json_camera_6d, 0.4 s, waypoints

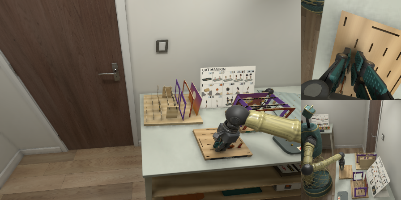R 366 247 704, 0 79 61, -9 -61 79, 13. Base. Camera 673, 0 -79 -61
{"arm": {"position": [0.366, 0.247, 0.704], "rotation": [-0.996, 0.058, -0.070, -0.091, -0.609, 0.788], "gripper": 0.013}, "base": [0.000, 0.000, 0.000]}

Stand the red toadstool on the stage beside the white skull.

{"arm": {"position": [0.362, 0.207, 0.675], "rotation": [-0.996, 0.055, -0.067, -0.087, -0.610, 0.788], "gripper": 0.013}, "base": [0.000, 0.000, 0.000]}
